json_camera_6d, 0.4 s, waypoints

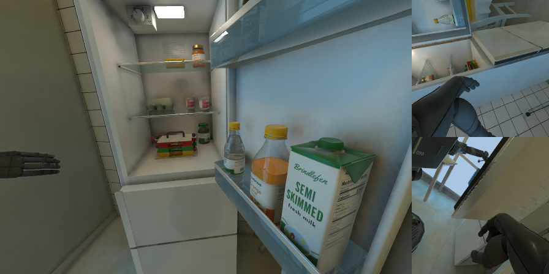R 376 263 272, -22 90 38, -92 -33 23, 20, tips 15 23 124, 15 71 125, 6 43 74, -10 40 66, -22 39 59. L -574 117 488, -14 25 96, -98 8 -17, 96, tips 15 17 120, 21 -110 122, 4 -111 123, -13 -111 119, -28 -109 99. Base. Head 19 9. Camera 1316, -5 -95 -29
{"right": {"position": [0.376, 0.263, 0.272], "rotation": [-0.331, 0.297, -0.896, -0.917, -0.325, 0.231], "gripper": 0.020, "thumb": [0.015, 0.023, 0.124], "index": [0.015, 0.071, 0.125], "middle": [0.006, 0.043, 0.074], "ring": [-0.010, 0.040, 0.066], "little": [-0.022, 0.039, 0.059]}, "left": {"position": [-0.574, 0.117, 0.488], "rotation": [0.116, 0.964, -0.239, -0.983, 0.076, -0.169], "gripper": 0.096, "thumb": [0.015, 0.017, 0.120], "index": [0.021, -0.110, 0.122], "middle": [0.004, -0.111, 0.123], "ring": [-0.013, -0.111, 0.119], "little": [-0.028, -0.109, 0.099]}, "base": [0.000, 0.000, 0.000], "head": [0.331, 0.151]}

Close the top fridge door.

{"right": {"position": [0.346, 0.269, 0.258], "rotation": [-0.345, 0.297, -0.890, -0.914, -0.321, 0.247], "gripper": 0.020, "thumb": [0.015, 0.022, 0.124], "index": [0.015, 0.071, 0.125], "middle": [0.006, 0.043, 0.074], "ring": [-0.010, 0.040, 0.066], "little": [-0.021, 0.039, 0.059]}, "left": {"position": [-0.574, 0.117, 0.488], "rotation": [0.117, 0.964, -0.240, -0.983, 0.079, -0.163], "gripper": 0.096, "thumb": [0.015, 0.017, 0.120], "index": [0.021, -0.110, 0.122], "middle": [0.004, -0.111, 0.122], "ring": [-0.013, -0.111, 0.119], "little": [-0.028, -0.110, 0.099]}, "base": [0.000, 0.000, 0.001], "head": [0.324, 0.152]}
